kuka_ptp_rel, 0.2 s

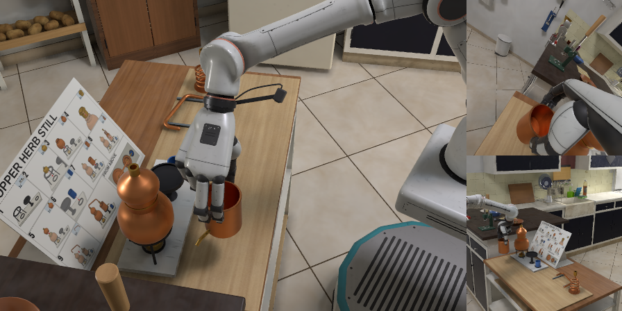R joints -38 29 83 21 71 -106, 476 491 972, -1 0 -100, -27 96 0, 76, tips 21 16 177, 34 114 178, 9 114 178, -14 61 79, -31 59 73. Torso joints 468. Camera 59 1012 1788, 41 -56 -72, -82 -56 -3

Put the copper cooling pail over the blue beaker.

PTP_REL {A1 0.62, A2 -3.17, A3 2.75, A4 0.83, A5 -4.65, A6 8.26}
GRIP(61.4)
